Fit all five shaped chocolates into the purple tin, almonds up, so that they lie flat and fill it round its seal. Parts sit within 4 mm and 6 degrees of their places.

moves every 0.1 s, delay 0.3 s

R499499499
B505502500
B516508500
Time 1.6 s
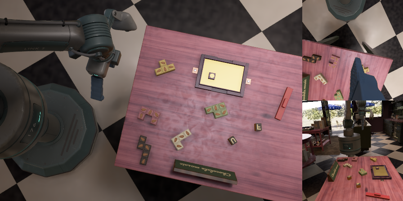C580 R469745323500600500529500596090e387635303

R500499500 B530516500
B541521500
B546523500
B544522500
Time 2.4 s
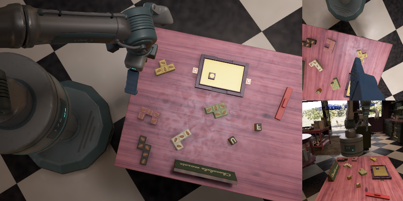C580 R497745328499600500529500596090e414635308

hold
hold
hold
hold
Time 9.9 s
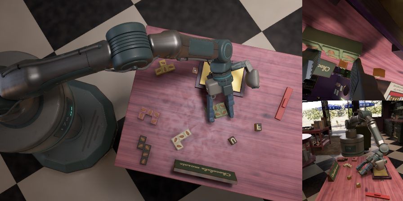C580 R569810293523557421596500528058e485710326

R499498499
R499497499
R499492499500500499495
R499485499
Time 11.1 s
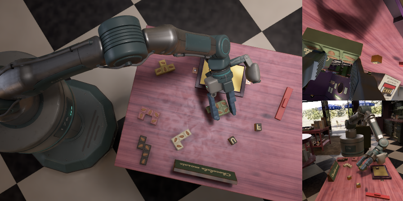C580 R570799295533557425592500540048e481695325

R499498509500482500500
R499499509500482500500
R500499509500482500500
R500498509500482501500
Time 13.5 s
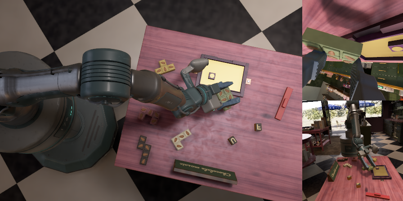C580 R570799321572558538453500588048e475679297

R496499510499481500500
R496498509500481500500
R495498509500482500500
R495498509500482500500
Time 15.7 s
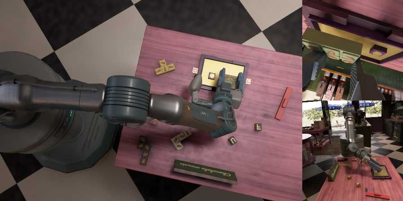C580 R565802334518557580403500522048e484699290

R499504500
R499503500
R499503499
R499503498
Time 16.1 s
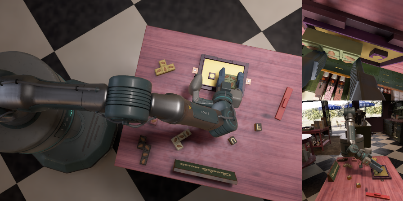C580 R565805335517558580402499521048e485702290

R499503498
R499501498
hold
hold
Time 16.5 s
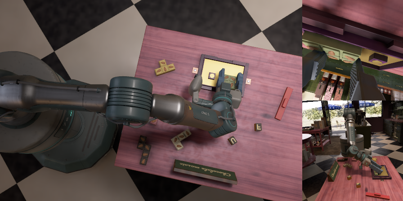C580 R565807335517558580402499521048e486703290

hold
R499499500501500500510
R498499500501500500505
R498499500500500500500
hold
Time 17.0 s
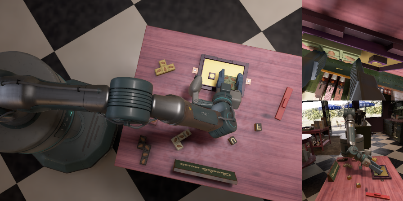C580 R566807335517557580402499521048e486704290

R499497500
R498496499
R498495499
R498494500
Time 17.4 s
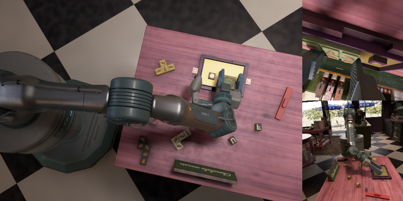C580 R565808335517557580402498522053e486704290

R498492500
R498489500
R497488500500501500500
R494490501500503500500
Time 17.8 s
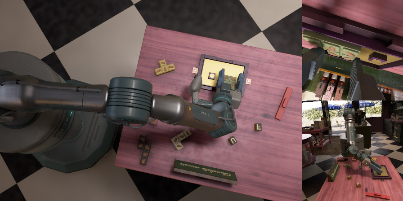C580 R565806335517557580402498522053e486703290

R490494502500505500480
R485496503499509500500
R480498504499512500500
R475498505498514500500
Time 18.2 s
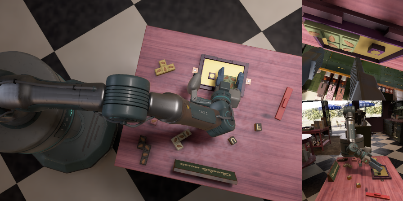C580 R564802335519557580403498525053e484698290

R473499505498516501500
R472499505499516501500
R471500505499516501500
R472500506498516501500
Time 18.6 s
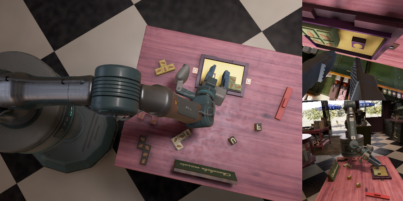C580 R555802337534559573409499542033e479687293

R472499506498516501500
R472499506499517501500
R472499505500517501500
R472499505499517502500
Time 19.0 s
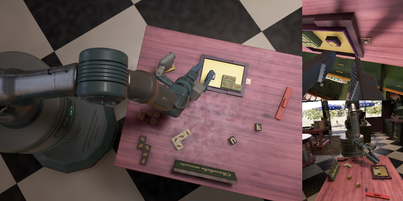C580 R542802340552562560424500566033e472674301

R472499505499516502500
R471499505499516501500
R472500504500517501500
R474502504500515501500
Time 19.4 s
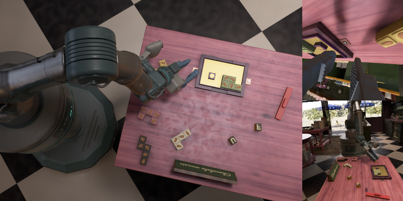C580 R531802342563564544443500582033e467668311

R478504503499513501500
R483505502499510501500
R488504501500507501500
R493502500500504501500
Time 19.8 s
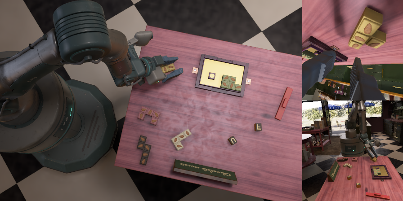C580 R520803344570565528463500593033e463667322

R496501500
R498500500
R499500500
hold
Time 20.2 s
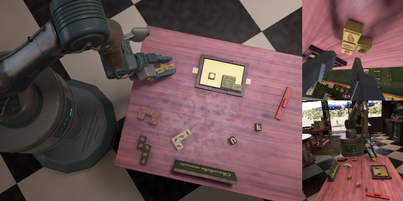C580 R517805344571566523469500595033e463667326

hold
R505499500500500499500
R511500500
R510502500
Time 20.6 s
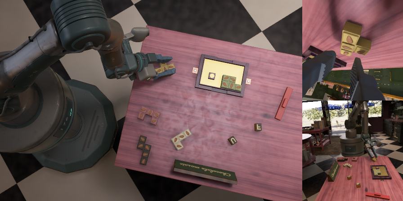C580 R517805345571566523469500595033e463668327

R505502499
R501504499
R500506499
R499506499
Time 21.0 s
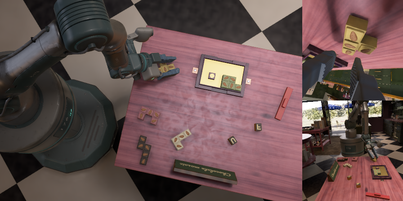C580 R520806345572566523469500595033e464669326

R499504499
R499502498
R499501498
hold
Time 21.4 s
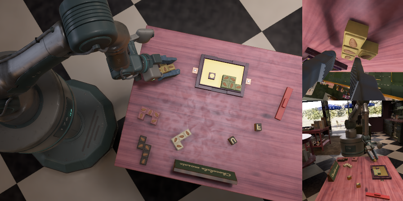C580 R521809345572566523469500595033e467672327

hold
R499499499501500499487
hold
R499499499500500500500
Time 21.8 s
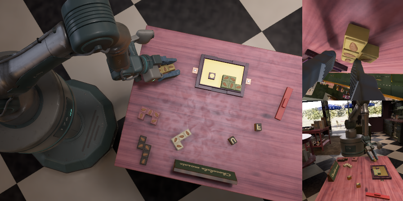C580 R521810344572566523469500595033e467673327

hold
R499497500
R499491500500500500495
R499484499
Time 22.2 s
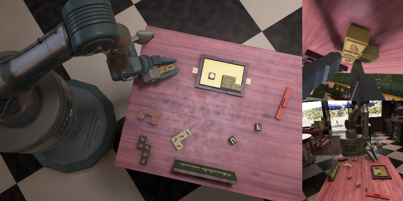C580 R521810344572565523469500595023e467673326

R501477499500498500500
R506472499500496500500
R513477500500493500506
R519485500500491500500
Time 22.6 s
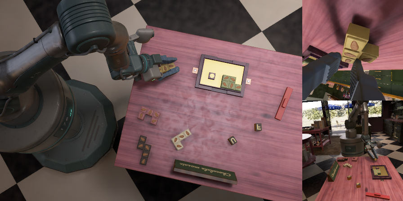C580 R521805344572565524468500595024e464668325

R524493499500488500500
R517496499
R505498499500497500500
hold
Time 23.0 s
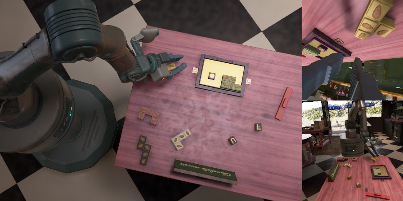C580 R528798344569566531458500591020e461663320

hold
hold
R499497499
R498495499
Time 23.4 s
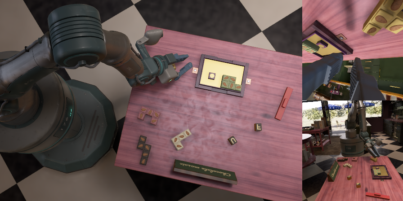C580 R531798344567566535454500589020e462664316

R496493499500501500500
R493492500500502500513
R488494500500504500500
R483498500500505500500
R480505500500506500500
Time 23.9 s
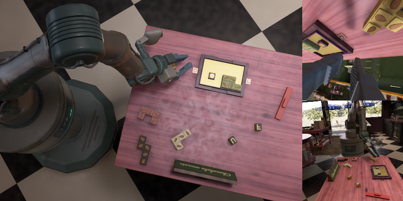C580 R530797344567566534454500589020e461662316

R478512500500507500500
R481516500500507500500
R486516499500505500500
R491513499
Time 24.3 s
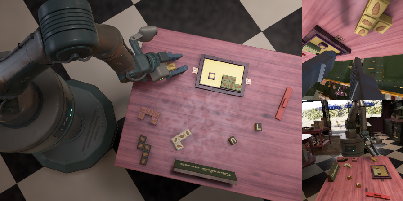C580 R524796344569566530460500592033e459661320

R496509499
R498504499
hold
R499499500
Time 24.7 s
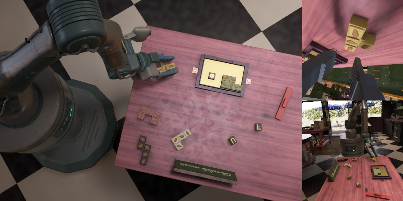C580 R518804344571566524467500595033e463667325

hold
hold
hold
R504500501501501499500
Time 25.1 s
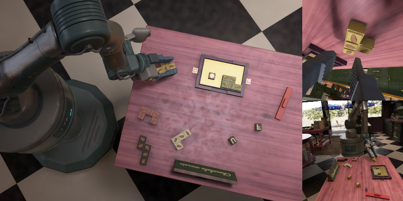C580 R518805344571566524467500594033e463667325

R508502502
R507504502
R504503501
R501504500
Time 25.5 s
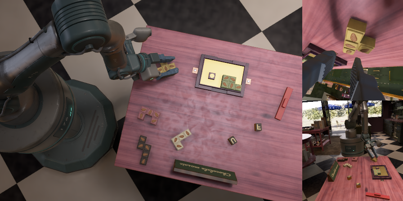C580 R520806345571566524468500595033e464669326

R499506499
R499506499
R499505499
R499503499
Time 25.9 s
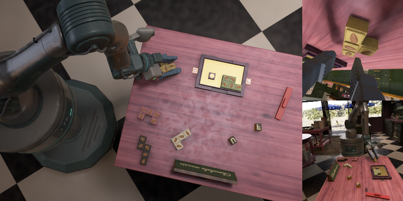C580 R521808345571566524468500595033e466671326

R499501498
hold
hold
R499499500500500500487
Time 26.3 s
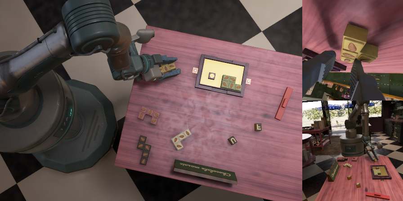C580 R522810345572565524468500595033e467673327

hold
hold
hold
R499497499
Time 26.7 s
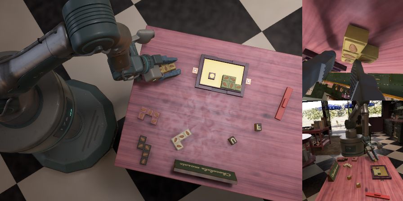C580 R522810345571566524468500595028e467673326

R499491499500500500495
R499483499
R501476499500499500500
R505473499500497500500
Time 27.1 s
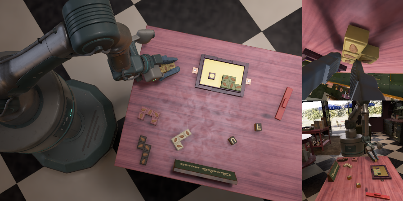C580 R522809345571566524468500595023e467672326

R513477499500493500500
R519484500500490500500
R526492499500487500500
R530496499500485499500
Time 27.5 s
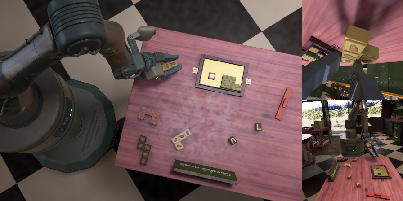C580 R525800345570566528463500593023e461664322

R532498498500483499500
R533498498500483500500
R533498498500483500500
R532498498500483500500
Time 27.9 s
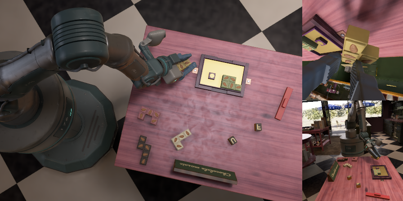C580 R537798345563565542444500583023e465666313

R532497498500483499500
R533497498499483499500
R532498499499483499500
R532498498500483500500
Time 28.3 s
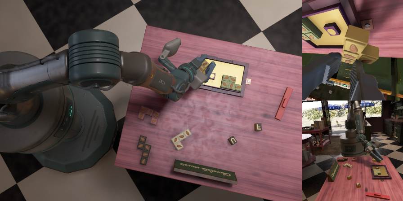C580 R552798345550565557425499566023e471673305

R532499499500483500500
R531499498500483499500
R528500499500484499500
R525501498500486499500
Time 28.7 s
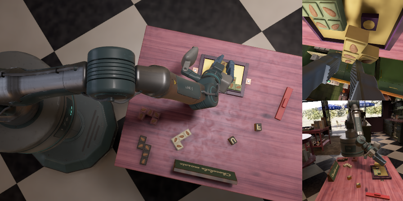C580 R565798344535566567412499548023e477682301

R520503498500490499500
R514503498500493499500
R507502499
R502500500500499499500
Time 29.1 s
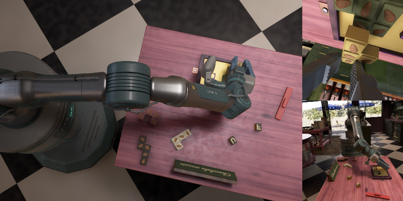C580 R577799344519566573403499526023e485699299

R499499500
hold
hold
hold
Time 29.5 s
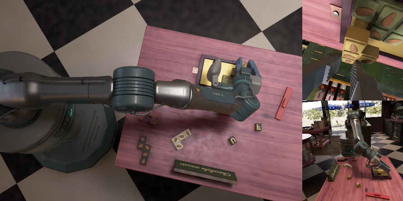C580 R580801343516566574402500521023e488708298

R499499499
R499502499500500501500
R499504499
R499504500
R498504500
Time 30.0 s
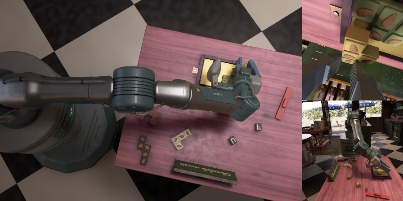C580 R580802343516566574402499521023e488709298

R498504499
R498504499
R499503499
R499504500
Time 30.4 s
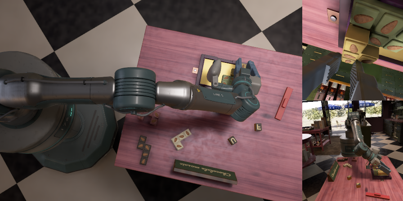C580 R580804343515566574402499521023e488711298

R499504499
R499504499500501500500
R499502499
hold
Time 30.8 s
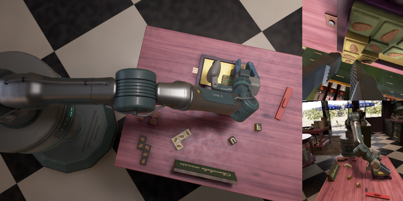C580 R580807343515566574402499521023e489713298

hold
R498498499
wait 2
R499498499500500500510
R498498499500500500505
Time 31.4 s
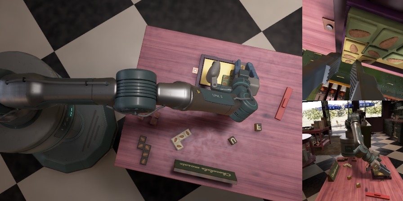C580 R580808343516566573403499522023e489714298

R498498500
hold
hold
R498497499
R497495499
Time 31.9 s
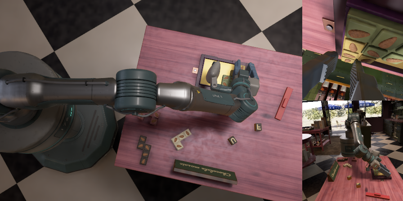C580 R580808343516566573403499522028e489714298

R497493499
R498492500
R498489500
R497487499
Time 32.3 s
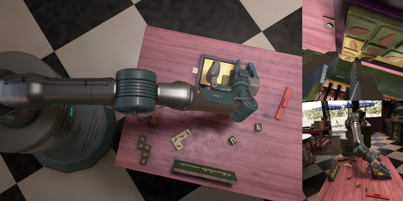C580 R580807343516566573403499522028e489713298

R493489494
R488493489501500500505
R481495483501501500500
R475497477
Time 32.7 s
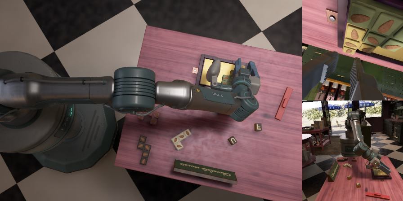C580 R579803343516566573403499522028e488710298

R468498471
R464499468500500500500
R462499466
R461499466500500500500
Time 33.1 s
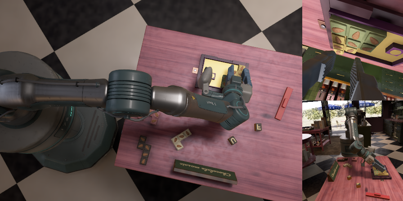C580 R571802335517565574403499524033e485701294

R462499466
R462500466501500500500
R462500465
R462499465
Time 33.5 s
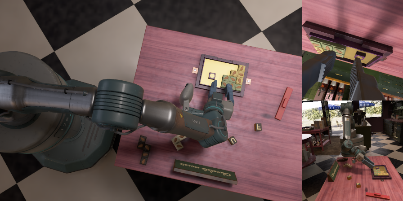C580 R555802321519565574403500525033e480690286

R462499466500500501500
R462499467
R461500467500500501500
R462500466500500500500
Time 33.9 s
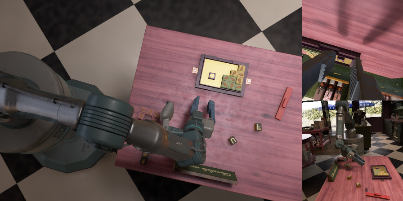C580 R537802305520564575403500526033e472682273

R462500466501500500500
R462499466
R462499466500501500500
R462500467
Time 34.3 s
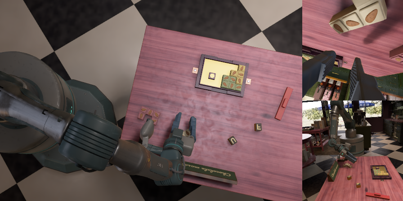C580 R521802291521563575404500526033e465678263

R462500467500500501500
R463500467500500501500
R466502469
R469503473500500500500
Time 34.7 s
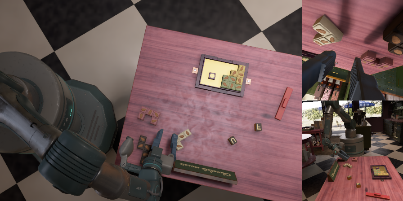C580 R507802278522562575404500528033e459676254

R476505479
R482505485
R490504492
R495502497
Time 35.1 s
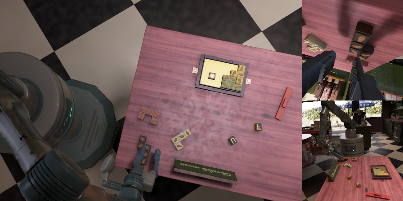C580 R492803264523561576404500529033e449676242

hold
R499500501
hold
hold
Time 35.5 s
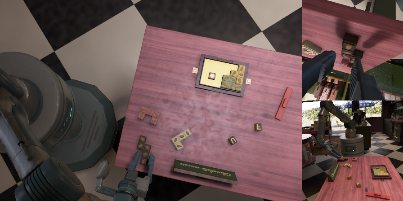C580 R489805262522562576404500528033e448677240

hold
hold
hold
R500499503
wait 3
R501500503
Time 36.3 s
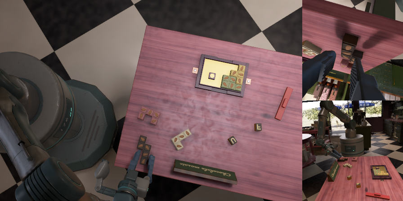C580 R490805262522562575404500528033e448677240

R503502506
R503502506
R502502503
R500504501500500500500
